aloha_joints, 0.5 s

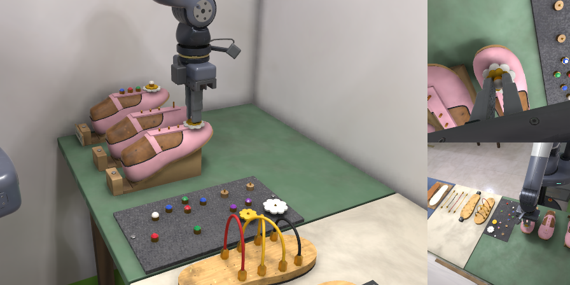R joints 15 44 82 0 53 1, 531 -126 139, 0 0 -100, -27 -96 0, 13. Torso joints 549. Camera -64 -781 508, 64 63 -44, 71 -70 2
[0.263, 0.772, 1.433, -0.001, 0.931, 0.012, 0.11, 0.549]

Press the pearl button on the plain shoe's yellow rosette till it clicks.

[0.262, 0.766, 1.436, 0.004, 0.927, 0.001, 0.25, 0.549]
